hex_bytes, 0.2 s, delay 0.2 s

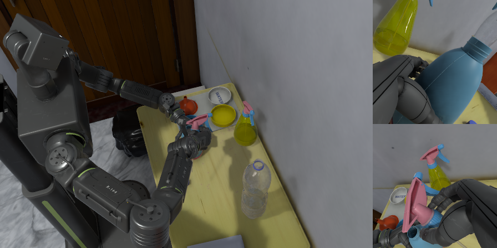R -62 1129 782, -33 58 74, 93 31 18, 28, tips 13 18 105, 20 58 105, 5 59 105, -8 36 47, -18 35 43. L -89 1307 852, 0 26 -97, -100 0 0, 81, tips 13 19 98, 18 -98 99, 3 -99 100, -10 -99 97, -24 -96 80. Base. Camera 2083, -7 81 58, 100 8 0

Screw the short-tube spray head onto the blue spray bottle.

9337D083E92899A6B3D70800800800800800800800800800800800800800800800800800800800800800000800800800800800800800800800800800800800800800800800800
